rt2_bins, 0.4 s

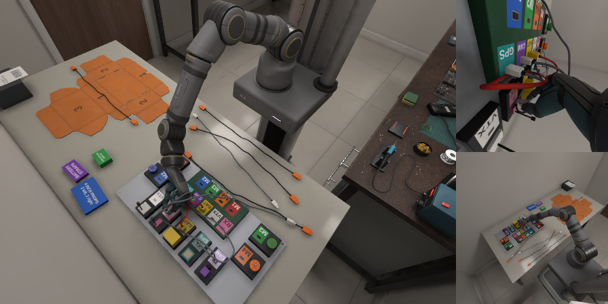R 650 87 54, 80 8 -60, -7 100 4, 3, tips 13 29 104, 13 50 106, 5 38 52. Base. Camera 747 357 696, -45 -36 -82, -67 74 5

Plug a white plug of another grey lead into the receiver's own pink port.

0 128 128 128 128 128 128 254 128 128 128 128 128 128 128 128 128 128 128 128
